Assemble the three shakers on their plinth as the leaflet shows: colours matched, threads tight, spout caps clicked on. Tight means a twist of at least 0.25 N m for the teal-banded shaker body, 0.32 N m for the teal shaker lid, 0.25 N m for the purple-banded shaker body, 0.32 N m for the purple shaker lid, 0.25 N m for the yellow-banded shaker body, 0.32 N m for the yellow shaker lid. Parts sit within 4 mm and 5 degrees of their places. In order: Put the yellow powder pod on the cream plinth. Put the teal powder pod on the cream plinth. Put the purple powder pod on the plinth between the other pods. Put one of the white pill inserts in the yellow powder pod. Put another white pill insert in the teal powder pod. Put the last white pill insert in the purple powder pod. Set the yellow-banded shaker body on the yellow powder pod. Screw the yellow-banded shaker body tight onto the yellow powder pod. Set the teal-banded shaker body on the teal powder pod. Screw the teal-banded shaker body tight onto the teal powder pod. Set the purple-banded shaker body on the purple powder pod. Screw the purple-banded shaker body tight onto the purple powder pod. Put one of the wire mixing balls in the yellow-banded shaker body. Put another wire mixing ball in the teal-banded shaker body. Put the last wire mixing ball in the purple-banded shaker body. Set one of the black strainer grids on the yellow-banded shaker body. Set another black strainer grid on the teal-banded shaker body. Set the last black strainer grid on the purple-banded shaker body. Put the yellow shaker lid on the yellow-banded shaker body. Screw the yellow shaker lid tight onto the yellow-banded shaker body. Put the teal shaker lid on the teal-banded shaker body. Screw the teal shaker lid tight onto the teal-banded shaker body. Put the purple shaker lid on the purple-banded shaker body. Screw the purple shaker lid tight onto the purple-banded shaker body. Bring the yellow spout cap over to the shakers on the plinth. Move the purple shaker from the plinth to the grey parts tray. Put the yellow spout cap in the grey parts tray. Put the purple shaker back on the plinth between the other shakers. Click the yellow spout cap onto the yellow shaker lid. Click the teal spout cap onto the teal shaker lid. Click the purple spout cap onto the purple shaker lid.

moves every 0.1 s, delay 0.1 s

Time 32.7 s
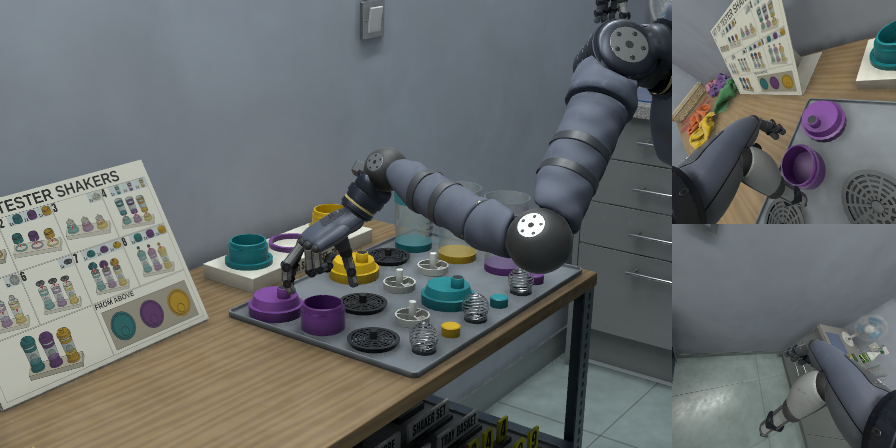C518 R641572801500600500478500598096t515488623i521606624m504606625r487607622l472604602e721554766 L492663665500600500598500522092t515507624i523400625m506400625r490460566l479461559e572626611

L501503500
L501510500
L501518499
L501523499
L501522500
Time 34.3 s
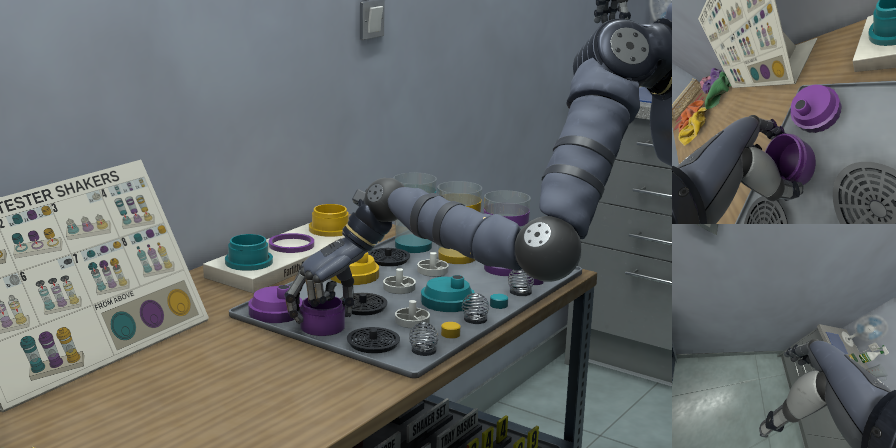C518 R641572801500600500478500598096t515488623i521606624m504606625r487607622l472604602e721553766 L493676665500600500598500522067t515494625i524412625m506412625r490460562l479461556e575629613

L500490500499500499500m500516498r500500497l500500498e494495497
L499478504499502499500t502470496m500515498r500500497l500500498e489492496
L498465511500504500500e485490498
L496461524500508500500i499514500r499499497l500499498
L493465541500514500500
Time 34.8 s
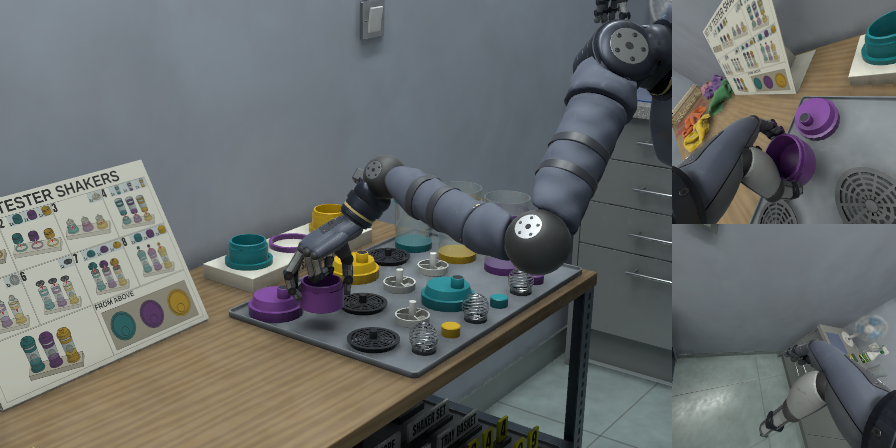C518 R641572801500600500478500598096t515488623i521606624m504606625r487607622l472604602e721554766 L492662670500600500599500515067t515494624i524412625m506412625r490460558l479460553e568625613

L490475554500518500500
L488487560500520500500r500499499l500499499e463488525
L488495562500522500500e464486527
L489497562500522500500e467486531
L489496562501521500500i498515499r500499499e469485534
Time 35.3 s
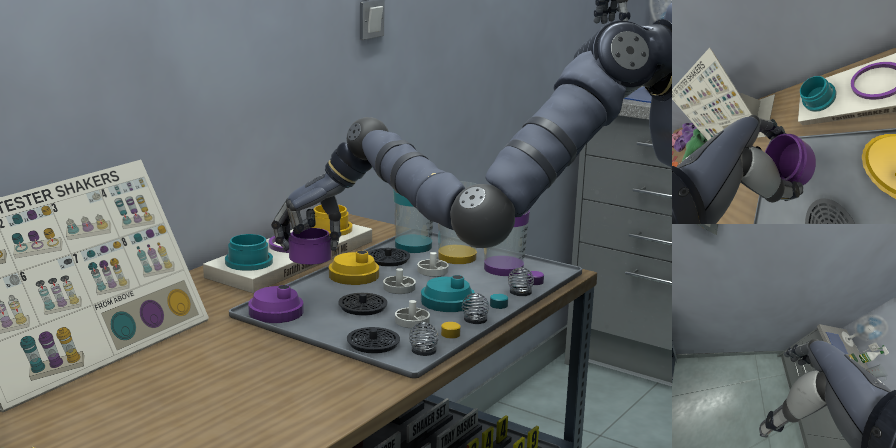C518 R641572801500600500478500598096t515488623i521606624m504606625r487607622l472604602e721554766 L486655702500600499597499477067t515494624i524412626m506412625r490458557l478459551e549619627

L489496563501522500500
L489498563501522500500
L488499563501521500500
L488503561501521500500
L489510559502521500500
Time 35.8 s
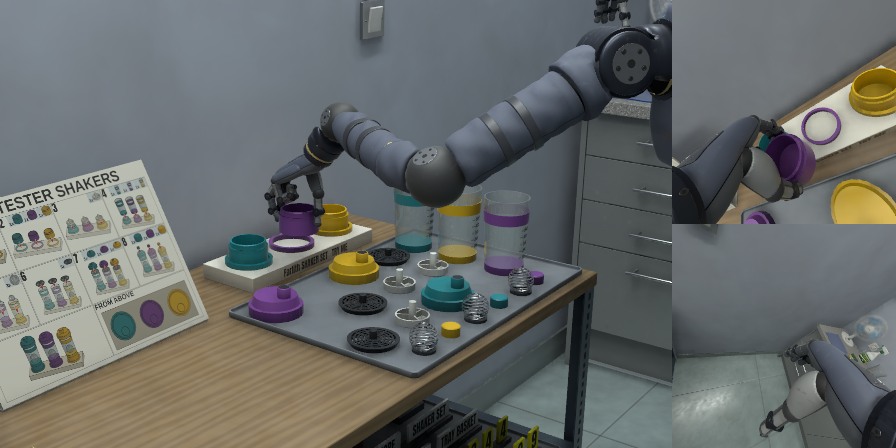C518 R641572801500600500478500598096t515488623i521606624m504606625r487607622l472604602e721554766 L479655736501600498581498441067t515494624i523412625m506412625r490458556l478459551e535610650

L491514550502517500500
L495512536501512500500
L498507521501507501500
L500503509501503501500
hold
